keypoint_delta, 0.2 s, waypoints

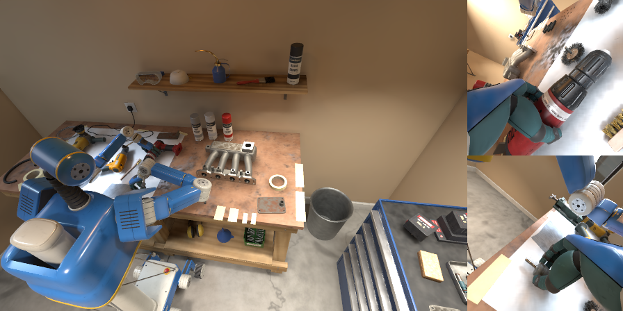R -630 1053 811, -1 100 -8, -99 0 17, 23, tips 16 27 124, 21 65 125, 4 65 125. L -629 1043 1120, 6 98 20, -95 0 31, 56, tips 15 -12 124, 21 -82 126, 4 -84 125. Base. Camera 1064, -5 70 71, 100 7 0

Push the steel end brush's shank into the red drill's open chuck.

R500479500485499503514499498t501518495i499489497m500495498 L505489497510502487485501503t501481497i499513498m500506499 B500500500
